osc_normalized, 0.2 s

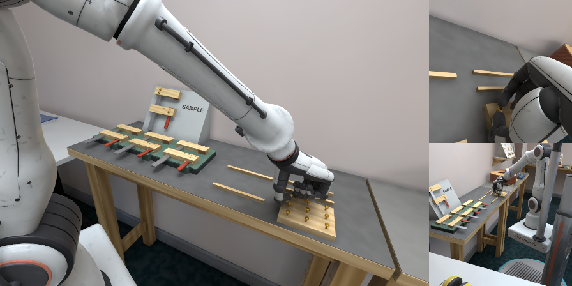R 587 -168 17, 10 -3 -99, 94 -31 10, 2, tips 24 49 155, 26 84 157, 9 62 105, -14 57 94, -30 56 85. Base. Camera 95 -330 392, 65 63 -42, 72 -69 6

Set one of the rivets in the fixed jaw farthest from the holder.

[0.002, 0.000, -0.018, 0.000, 0.000, 0.000, 0.97, 0.000, 0.000, 0.000, 0.000, 0.000, 0.000, 0.000, 0.000, 0.000, 0.000, 0.000, 0.000, 0.000, 0.000, 0.000, 0.000, 0.000, 0.000]
